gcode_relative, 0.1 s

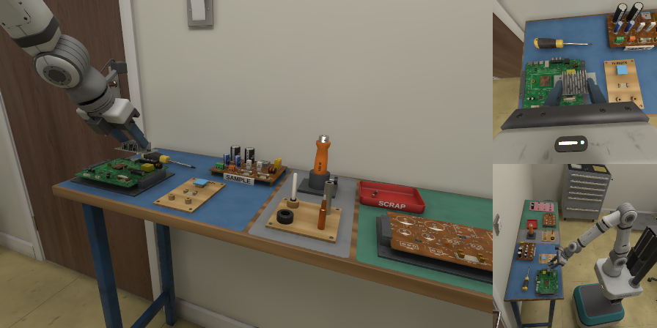R 554 -24 119, 62 -5 -78, -9 -100 0, 47. Base. Camera 11 -457 294, 91 26 -33, 28 -96 2

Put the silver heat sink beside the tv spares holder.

G91 G1 X-2.0 Y-5.9 Z-0.3 A0.3 B0.1 C0.2 S39.2
